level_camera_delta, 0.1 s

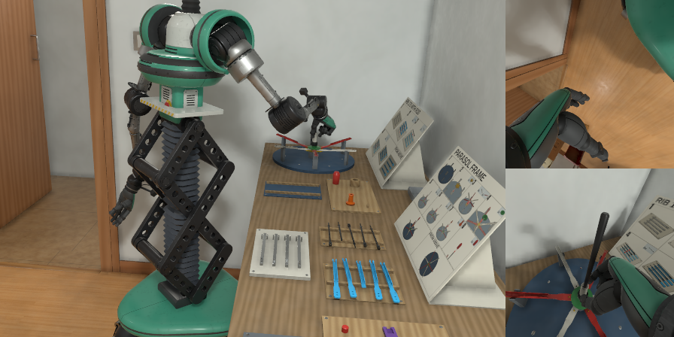R 286 554 2036, -25 90 37, 82 -1 57, 12, tips 15 28 124, 15 67 126, 7 43 70, -10 40 63, -22 39 56. L -556 938 1981, -60 51 -62, 1 -76 -65, 96, tips 15 12 123, 21 -106 124, 4 -106 125, -13 -107 122, -28 -104 102. Base. Camera 1426, 1 33 94, 100 -4 0

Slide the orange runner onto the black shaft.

R516493475500501500501t500500500i500500500m500500502r500500501l501500502 L500500500t500500500 B500500500
